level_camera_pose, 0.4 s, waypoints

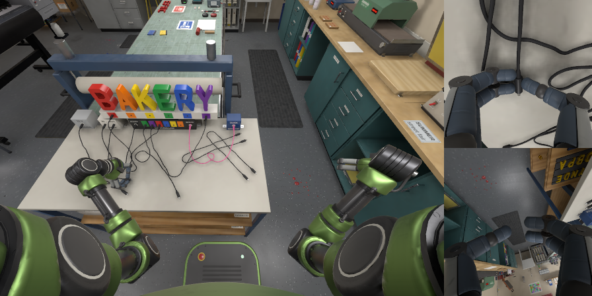R 485 585 319, -11 86 49, -98 -19 11, 18, tips 0 -18 130, 12 17 130, -12 17 130. L -452 747 333, 6 100 -1, 23 0 97, 7, tips 0 13 128, 12 -11 130, -12 -10 131. Base. Head 0 55. Camera 747, 0 82 57, 100 0 0
R621646330489586549402481511018t500500500i500500500m500500500 L387687333506600499523500597007t500500500i500500500m500500500 B500500500 E500500

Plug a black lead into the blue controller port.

Rt500501500i500501500m500501500 L387686334506600499523500597000t500498499i500502500m500502499 B500501500
